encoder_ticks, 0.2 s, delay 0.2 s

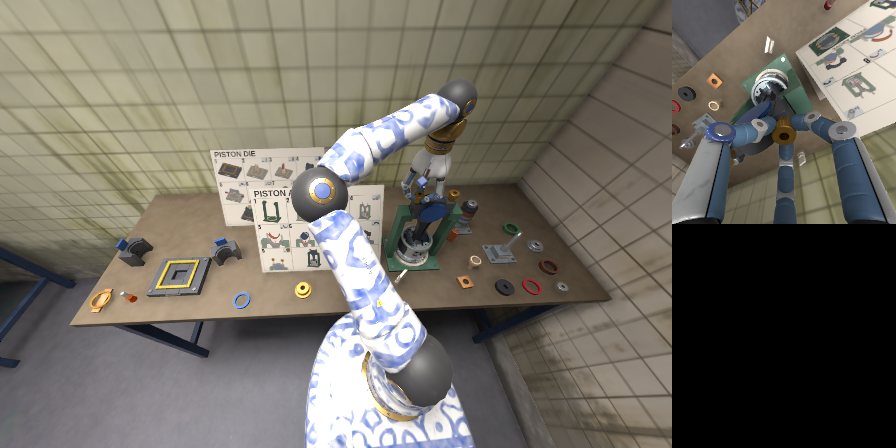R joints -40 57 -107 96 -126 -99 89, 455 -128 316, 0 -2 -100, 90 43 0, 21, tips 0 -18 144, 17 7 144, -14 11 144. Torso joints 574. Base. Camera 17 144 753, 63 -5 -78, -8 -100 0
1597,2692,833,3143,616,916,3065,21,0,-18,144,17,7,144,-14,11,144,574,0,0,2048

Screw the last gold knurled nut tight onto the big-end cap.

1610,2721,808,3140,642,885,3605,5,0,-1,135,-9,0,129,3,-6,130,574,0,0,2048
